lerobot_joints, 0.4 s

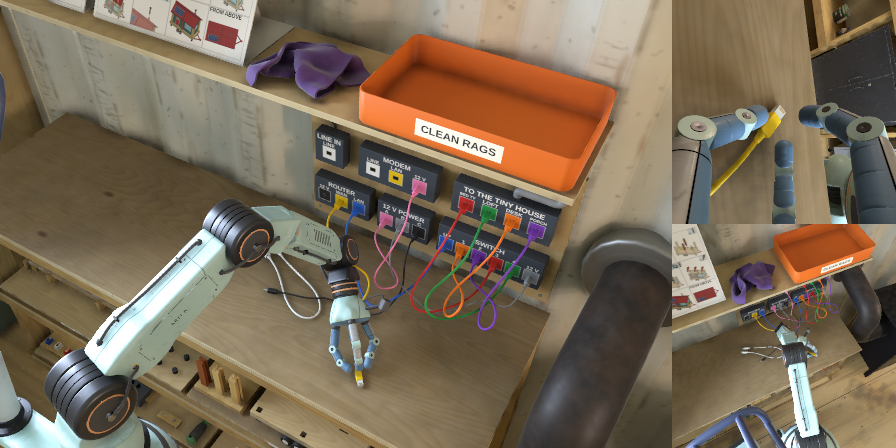R joints 14 55 78 136 -82 30, 407 -290 36, -61 -57 -55, -79 49 36, 32, tips 0 -24 146, 20 12 147, -21 12 147. Torso joints 283. Base. Camera -344 -696 1298, 61 38 -70, 52 -85 0
{"j1.pos": 13.9, "j2.pos": 54.6, "j3.pos": 77.7, "j4.pos": 136.5, "j5.pos": -82.0, "j6.pos": 29.9, "grip.pos": 22, "thumb_x.pos": 0.0, "thumb_y.pos": -24.4, "thumb_z.pos": 146.4, "index_x.pos": 20.3, "index_y.pos": 11.7, "index_z.pos": 146.6, "middle_x.pos": -20.8, "middle_y.pos": 12.0, "middle_z.pos": 146.5, "t1.pos": 283.2, "forward.pos": 0.0, "left.pos": 0.0, "turn_left.pos": 0.0}

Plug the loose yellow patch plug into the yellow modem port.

{"j1.pos": 14.4, "j2.pos": 56.0, "j3.pos": 77.8, "j4.pos": 136.0, "j5.pos": -80.6, "j6.pos": 30.8, "grip.pos": 22, "thumb_x.pos": 0.0, "thumb_y.pos": -24.4, "thumb_z.pos": 146.4, "index_x.pos": 20.4, "index_y.pos": 11.9, "index_z.pos": 146.5, "middle_x.pos": -21.0, "middle_y.pos": 12.0, "middle_z.pos": 146.5, "t1.pos": 283.2, "forward.pos": 0.1, "left.pos": 0.0, "turn_left.pos": 0.0}
